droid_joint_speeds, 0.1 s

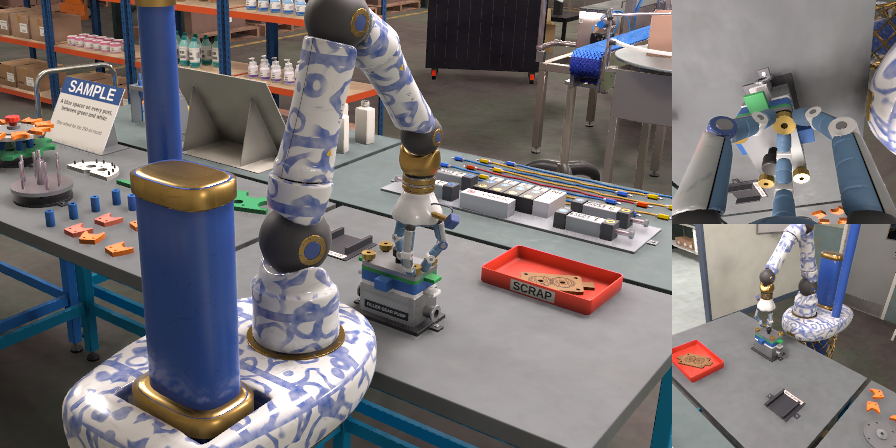R joints 20 8 17 133 -3 40 -136, 374 -21 133, 0 0 -100, -71 70 0, 21, tips 0 -18 146, 16 10 146, -16 9 147. Torso joints 579. Base. Camera -877 -813 784, 73 57 -36, 62 -79 1

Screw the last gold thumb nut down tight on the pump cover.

[-0.21, 0.01, -0.23, -0.01, 0.05, -0.01, 2.06, 0.96, 0.000, 0.034, -0.015, -0.034, -0.015, -0.024, 0.031, -0.014, -0.023, 0.000, 0.000, 0.000, 0.00]
